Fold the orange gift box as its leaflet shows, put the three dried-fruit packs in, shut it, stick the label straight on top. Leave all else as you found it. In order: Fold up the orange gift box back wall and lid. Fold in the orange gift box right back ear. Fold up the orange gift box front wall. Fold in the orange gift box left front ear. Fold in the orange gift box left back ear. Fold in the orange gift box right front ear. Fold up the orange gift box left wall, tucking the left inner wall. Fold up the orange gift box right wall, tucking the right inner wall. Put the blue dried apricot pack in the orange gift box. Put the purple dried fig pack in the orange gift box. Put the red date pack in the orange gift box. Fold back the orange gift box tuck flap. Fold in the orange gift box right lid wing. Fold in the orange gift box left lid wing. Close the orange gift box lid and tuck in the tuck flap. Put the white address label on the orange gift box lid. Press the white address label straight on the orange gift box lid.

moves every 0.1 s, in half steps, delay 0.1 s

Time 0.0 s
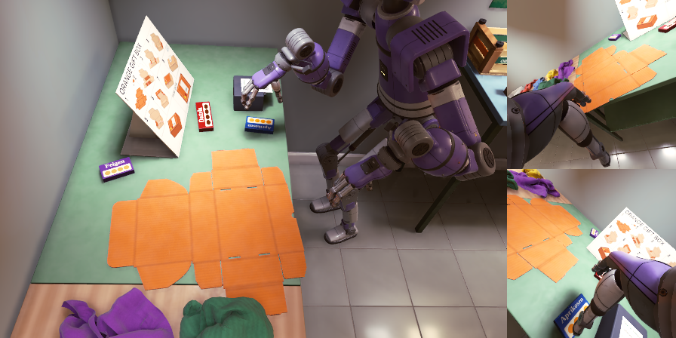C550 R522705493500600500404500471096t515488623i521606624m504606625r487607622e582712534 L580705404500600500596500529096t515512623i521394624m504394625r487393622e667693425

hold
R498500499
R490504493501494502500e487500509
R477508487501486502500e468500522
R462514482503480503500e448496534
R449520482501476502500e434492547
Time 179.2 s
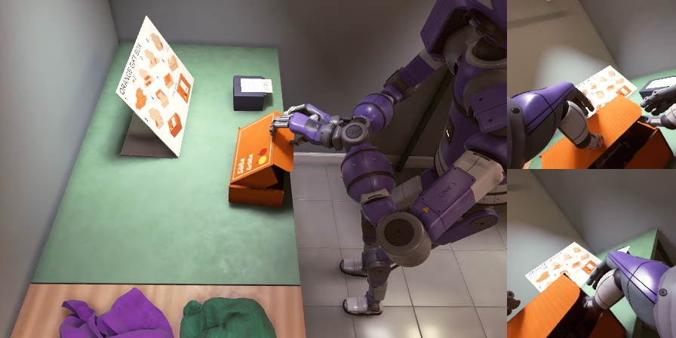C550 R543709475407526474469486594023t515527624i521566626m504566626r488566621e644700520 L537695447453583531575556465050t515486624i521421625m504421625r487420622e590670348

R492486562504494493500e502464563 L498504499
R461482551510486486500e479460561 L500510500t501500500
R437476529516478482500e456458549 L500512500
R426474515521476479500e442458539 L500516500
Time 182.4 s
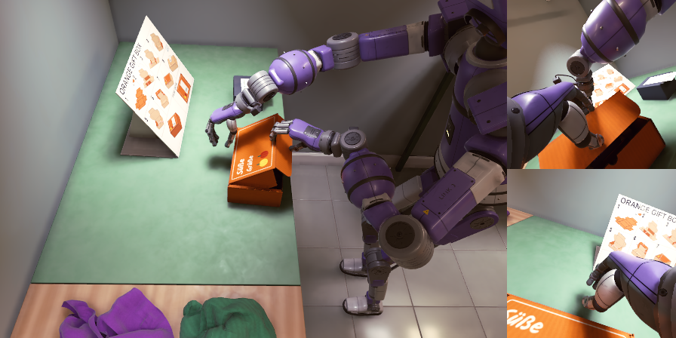C550 R490715454495596474402500517022t515528624i521566626m504566626r488566621e580660503 L537701447453582532575556465050t515486625i521420626m505421625r487420622e592672348

R503540478 L496506501
R504532487 L489510501m499501499
R504520495 L483518501
R502512501 L477522501501498498500i499499500
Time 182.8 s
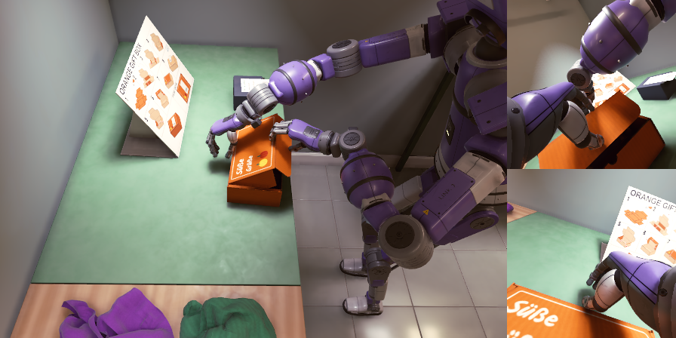C550 R490723450495596474401500517021t516529624i521566626m504566626r488566621e580664497 L536702447453582532575556465051t515487625i521420625m504421625r487420622e592673348

Rt499498500 L475524501t500499499
L479518502500498500500m500499501
L483516501t500496500i500502500m500500501r500504500
Rt499496501 L483514501t500491500i500504500m500501501e492498506
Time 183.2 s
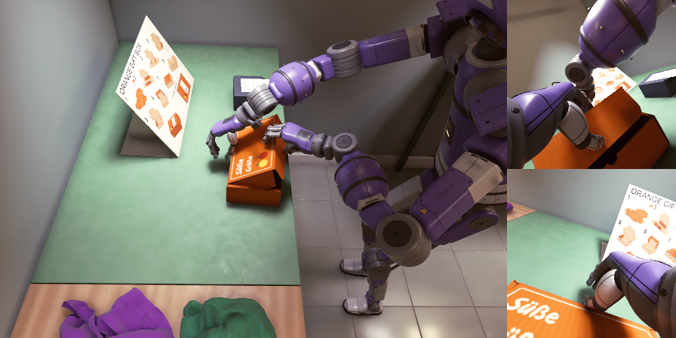C550 R490723450496596474401500517020t516531624i521566626m504566626r488566621e580664497 L532705447453582532575556466052t515487624i521419625m504421625r487421622e592674350

Rt498495501 L483512501m500502500
L485510500i500504500r500502500
Rt498494501
Rt498493501 Lt500494499i500501500
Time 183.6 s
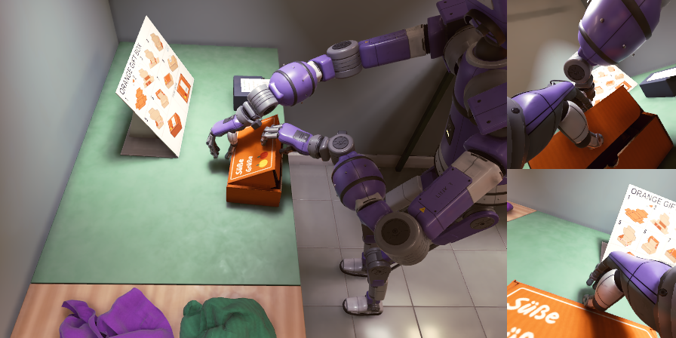C550 R490723450496596474401500517020t516531624i521566626m504566626r488566621e580664497 L530706448452582532575557466047t515485625i521422625m504423625r487425622e591674351

Lt500496499
Rt498493501 Lt500497499i500499500
Rt498492501 L494514498t500498500m500499500
L498524499t500499500i499498500
Rt497492501 L502530499
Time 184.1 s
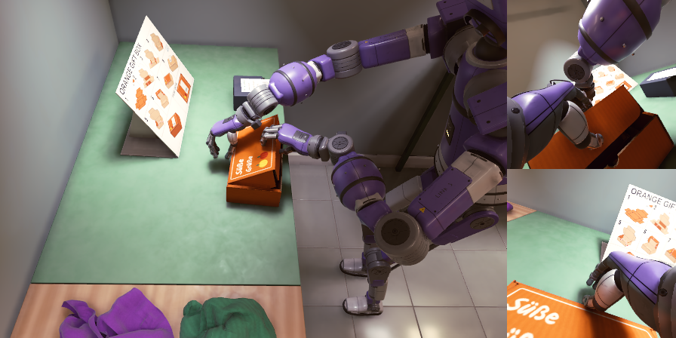C550 R490723450496596474401500517021t516530624i521566626m504566626r488566621e580664497 L530707448453582532575557466049t515485624i521420625m504422625r487425622e592675351

Rt497492501 L504530499
Rt497492501 L502526499495498490500
Rt497491501 L500516500488498478500
R499492502 L500510500483498468500t500493500i500501501
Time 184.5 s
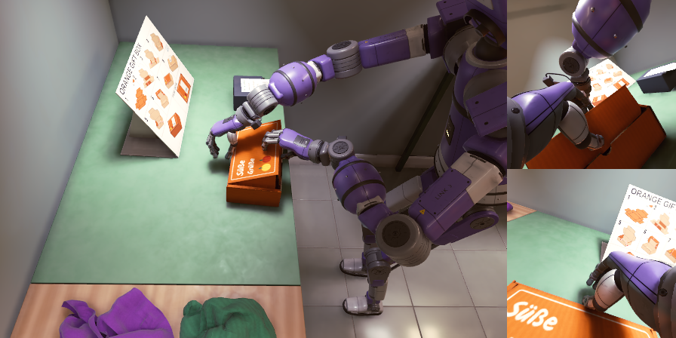C550 R490723450495596474401500517022t515529624i521566626m504566626r488566621e580664497 L532712448455584530577553465052t516487624i521420625m504421625r487425622e591675352

R498470501 L504510501480498463500t500493500i500502501m500502501e455456518
R494452500 L506514500483500468500t500496500m500502500r500501500e461462517
R492444500t500497500 L508518500488500478500t499504500i501500500m500500501r500495500
R494460500t502505500e491476508 L508522500492500485500m500501500
